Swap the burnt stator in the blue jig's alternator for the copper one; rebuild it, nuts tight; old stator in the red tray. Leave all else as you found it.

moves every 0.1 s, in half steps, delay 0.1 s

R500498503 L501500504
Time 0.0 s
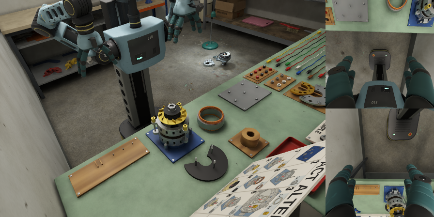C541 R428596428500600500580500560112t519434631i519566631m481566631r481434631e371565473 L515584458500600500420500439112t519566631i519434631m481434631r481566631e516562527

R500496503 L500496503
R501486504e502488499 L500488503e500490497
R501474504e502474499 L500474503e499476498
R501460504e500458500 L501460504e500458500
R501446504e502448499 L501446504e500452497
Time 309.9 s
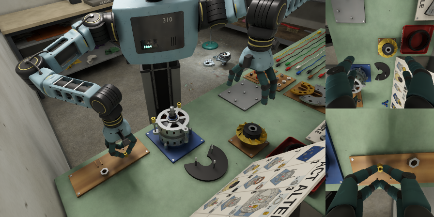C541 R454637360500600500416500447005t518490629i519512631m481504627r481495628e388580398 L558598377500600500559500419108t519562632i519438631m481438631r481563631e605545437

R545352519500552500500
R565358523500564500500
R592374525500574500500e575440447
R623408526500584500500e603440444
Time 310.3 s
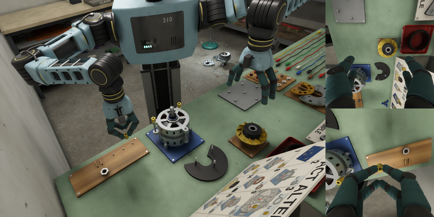C541 R462615363500600500404500473005t518490629i519512631m481504627r481495628e394572392 L558598377501600500559500419108t519562632i519438631m481438631r481563631e605545437

R648440525500592500500e626446444
R664464523500596500500
R668478522500596500500
R660494521499590498500
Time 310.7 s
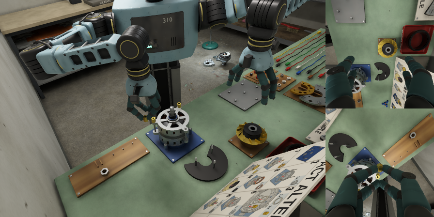C541 R485605366500600500402500522005t518490629i519512631m481504627r481495628e415564384 L558598377501600500559500419108t519562632i519438631m481438631r481563631e605545437

R643508519499580498500
R609522514499564498500
R576530510500546497500
R543526507
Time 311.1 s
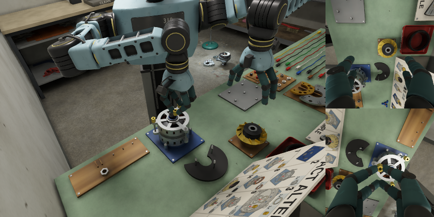C541 R507606369499600500420499560005t518490629i519512631m481504627r481495628e434563382 L558598377500600500559500419108t519562632i519438631m481438631r481563631e605545437

R521518504499514496500t501530480m500463465r500538465
hold
R501502502499502498500
hold
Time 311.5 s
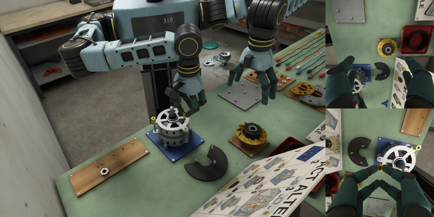C541 R511609370500600500426500567005t519490629i519512631m481504627r481495628e436564383 L558598377500600500559500419108t519562632i519438631m481438631r481563631e605546437

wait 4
R496498501
hold
hold
hold
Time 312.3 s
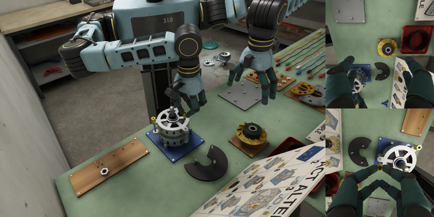C541 R511609369500600500425500567005t519490629i519512631m481504627r481495628e436564383 L558598377500600500559500419108t519562632i519438631m481438631r481563631e605546437

R497522502i500453455
R497542502
R497558502
R497558502
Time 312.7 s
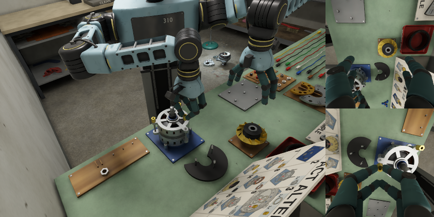C541 R511614369500600500425500567005t519490629i519512631m481504627r481495628e436567382 L558598377500600500559500419108t519562632i519438631m481438631r481563631e605546437

R498548501
R497536502
R498526501
R498520501
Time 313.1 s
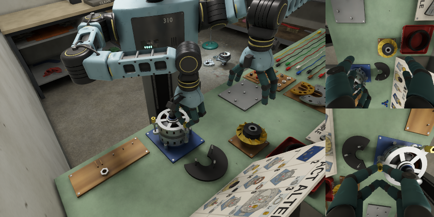C541 R511621369500600500425500567005t519490629i519512631m481504627r481495628e435570382 L558598377500600500559500419108t519562632i519438631m481438631r481563631e605546437

hold
hold
R497508502t499530481i501453454m500462464r500538464
hold
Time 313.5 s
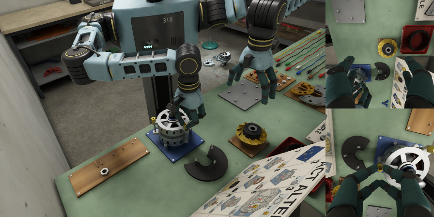C541 R511621369500600500425500567005t519490629i519511631m481504627r481495628e435570382 L558598377500600500559500419108t519562632i519438631m481438631r481563631e605546437

Ri501453454
Ri501453454
hold
R497500500500504500500i501454455m500463465r500538465
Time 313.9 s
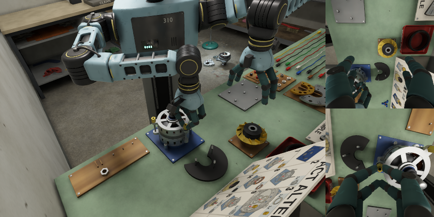C541 R511622370500600500425500567006t518489630i519511630m481504627r481495628e435570382 L558598377500600500559500419108t519562632i519438631m481438631r481563631e605546437

R497502500500510500500i501454457m500463466
R501502494500546500500
R504500489499590498500t500530481i501454457r500537466
R507500482499626498500
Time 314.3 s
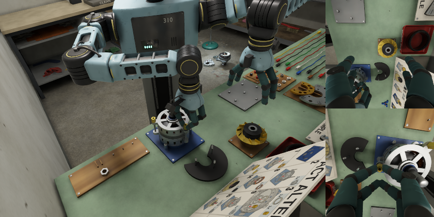C541 R512622369500600500440500580006t518489630i519511630m481504627r481495628e436570382 L558598377500600500559500419108t519562632i519438631m481438631r481563631e605546437

R504500479499644498500
R500500477500652500500
R495500476500656500500
R490500477500656500500i501455458m500464467r500537467
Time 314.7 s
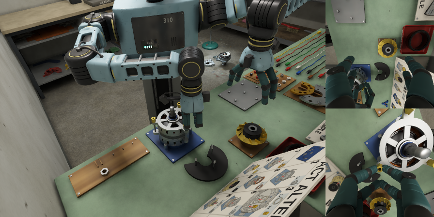C541 R512622365500600500516500599006t518489630i519511630m481504627r481495628e438571383 L558598377500600500559500419108t519562632i519438631m481438631r481563631e605545437

R486500478499656498500
R481500482499654498500
R477500487500652500500t501526485i501458466m500467473r500533473
R481500492500614500500t500511495i500479489m500485491r500516491
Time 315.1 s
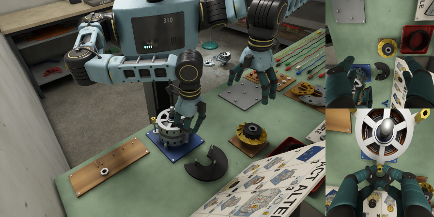C541 R510622362500600500585500553006t518489630i519511630m481504627r481495628e436571382 L558598377500600500559500419108t519562632i519438631m481438631r481563631e605545437

R488500497500564500500t500499500i500501500m500501500r500499500
R494500499498520501500t500497500i500503500m500503500r500497500
R498500501498496501500t500496500i500504500m500504500r500496500
R504500505498456501500t500492500i500507500m500510501r500491501
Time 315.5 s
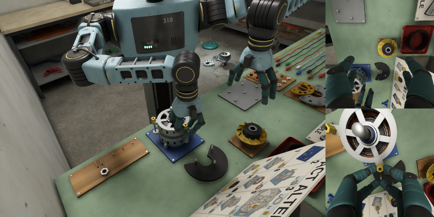C541 R509623362500600500596500529013t518486630i519515631m481507628r481491628e435571382 L558598377500600500559500419108t519562632i519438631m481438631r481563631e605546437

R510500510500414500500t500493501i500508500m500511502r500490502
R514498515500380500500i500505500m500510502r500491502
R513498517500362500500i500502500m500507502r500494502
R510498520500356500500r500496501
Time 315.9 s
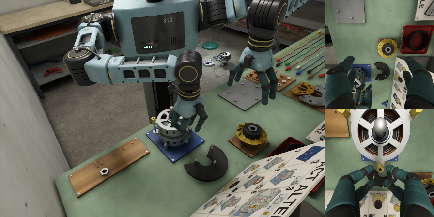C541 R511622363499600500567501575026t518479631i519521631m481518630r481481630e437571383 L558598377500600500559500419108t519562632i519438631m481438631r481563631e605546437

R507500522500352500500t501502500i500497500m500500501r500500501
R504500525500352500500t501505499i500491498m500492498r500509498
R499500526500352500500t500501500i500498500m500499500r500502500
R494498525500352500500t500504500i500496500m500496500r500504500
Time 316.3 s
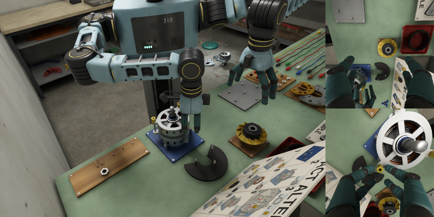C541 R512623366500600500492500600018t519482630i519516630m481516630r481485630e437570383 L558598377500600500559500419108t519562632i519438631m481438631r481563631e605546437

R490498523502354499500t500503501i500497501m500498501r500503501
R491498517502392499500t500504501m500497501
Rt500504500i500496500m500496500r500504500
R496500505500480500500t500505500i500495500m500496500r500504500
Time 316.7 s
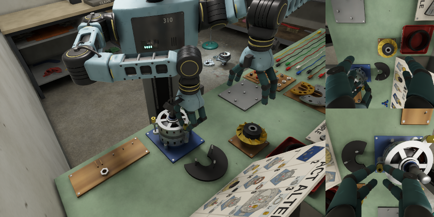C541 R511622369500600500434500575012t519486631i519514631m481513631r481488631e436570382 L558598377500600500559500419108t519562632i519438631m481438631r481563631e605546437

R498500501500504500500t500513494i500481491m500481491r500519491
R502500496500544500500t500525485i500462474m500464475r500536474
R504500489500586500500t500531478i500456462m500461466r500539465
R505498484500622500500t500527483i500460468m500467473r500533472
